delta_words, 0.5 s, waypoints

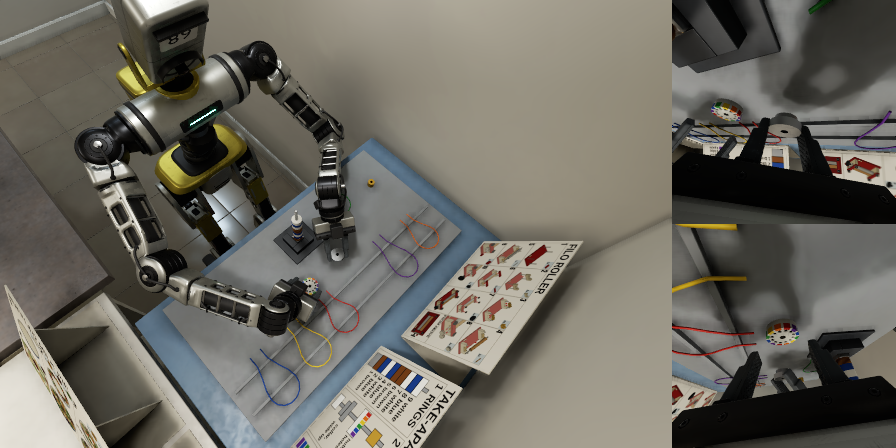R -23 918 250, 30 79 54, -87 0 49, 63. L 63 920 351, 16 79 -59, 96 0 26, 38. Base. Camera 984, 6 90 44, 100 -6 0

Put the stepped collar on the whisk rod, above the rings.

R right 0 L left 37 up 118 away 50 cw 17 close 38 B500500500
